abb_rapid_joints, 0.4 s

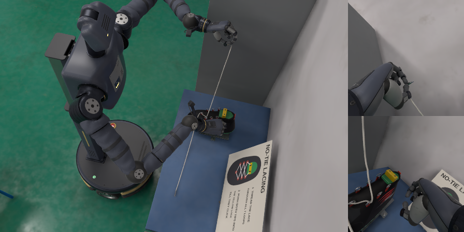R joints 50 28 -63 99 25 -57 49, 602 -22 153, 19 19 -96, 92 32 24, 4, tips 17 33 106, 18 61 108, 7 43 74, -10 40 66, -22 40 59. L joints 80 75 -72 127 6 -40 99, 588 240 481, 79 -34 -52, -58 -11 -81, 0, tips 18 -37 106, 20 -52 108, 7 -44 67, -10 -42 60, -21 -41 55. Torso joints 759. Base. Camera 519 -818 1637, -8 48 -87, 97 23 4
T_ROB_R: MoveAbsJ [49.7,28.0,-62.8,99.1,25.3,-57.2,48.5], vmax, fine, tool0;
T_ROB_R: g_MoveTo 3.9;
T_ROB_R: Set_thumb [17.4,33.2,106.4];
T_ROB_R: Set_index [18.1,61.2,107.9];
T_ROB_R: Set_middle [6.5,43.1,73.6];
T_ROB_R: Set_ring [-9.7,40.5,66.1];
T_ROB_R: Set_little [-21.8,39.6,59.1];
T_ROB_L: MoveAbsJ [79.9,74.8,-71.8,127.3,6.1,-40.5,98.6], vmax, fine, tool0;
T_ROB_L: g_MoveTo 0.0;
T_ROB_L: Set_thumb [17.8,-36.7,106.3];
T_ROB_L: Set_index [19.6,-52.3,107.6];
T_ROB_L: Set_middle [6.7,-43.8,67.4];
T_ROB_L: Set_ring [-9.6,-41.8,60.2];
T_ROB_L: Set_little [-21.0,-40.6,54.7];
Set_torso [758.7];
Set_base [0.0,0.0,0.0];

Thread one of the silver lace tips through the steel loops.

T_ROB_R: MoveAbsJ [49.9,27.9,-62.8,99.1,25.6,-57.5,48.4], vmax, fine, tool0;
T_ROB_R: g_MoveTo 4.1;
T_ROB_R: Set_thumb [17.5,32.8,106.4];
T_ROB_R: Set_index [18.1,61.1,107.8];
T_ROB_R: Set_middle [6.5,43.4,73.4];
T_ROB_R: Set_ring [-9.7,40.6,66.2];
T_ROB_R: Set_little [-21.7,39.6,59.2];
T_ROB_L: MoveAbsJ [75.8,75.2,-78.1,127.9,-4.2,-39.8,104.9], vmax, fine, tool0;
T_ROB_L: Set_thumb [18.1,-38.5,105.5];
T_ROB_L: Set_index [19.2,-50.4,106.2];
T_ROB_L: Set_middle [6.6,-43.8,66.7];
T_ROB_L: Set_ring [-9.7,-41.5,59.4];
T_ROB_L: Set_little [-21.4,-40.6,54.3];
Set_torso [757.7];
